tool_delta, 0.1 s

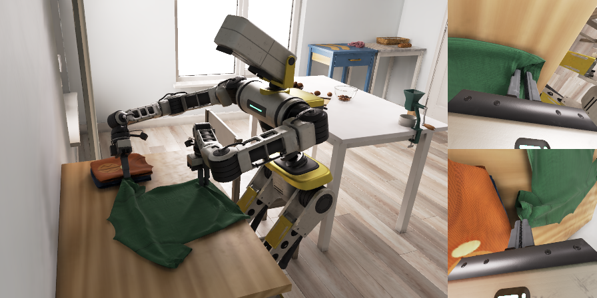R -334 661 1231, 22 83 -52, 37 -56 -74, 3. L -52 693 1251, 3 100 6, 88 -5 48, 11. Base. Camera 710, 1 41 91, 100 -3 0

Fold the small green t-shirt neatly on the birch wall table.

R500500500500500500499 L500498500500500500497 B500500500
